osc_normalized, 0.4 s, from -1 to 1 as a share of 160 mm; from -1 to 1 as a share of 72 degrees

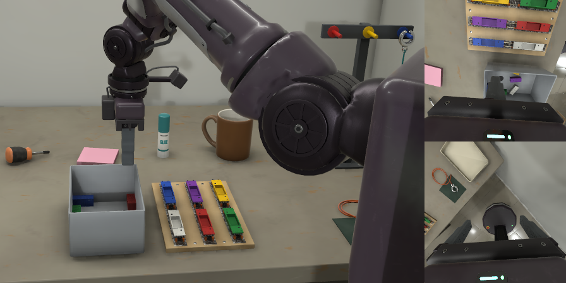R 442 29 264, 0 0 -100, 0 -100 0, 110. L 336 654 105, 0 0 -100, -78 -63 0, 0. Camera -546 25 588, 82 43 -38, 48 -87 6

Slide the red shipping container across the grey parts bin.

[0.000, 0.000, 0.000, 0.000, 0.000, 0.000, -1.00, 0.015, 0.003, -0.231, 0.000, 0.000, 0.000, 1.00]
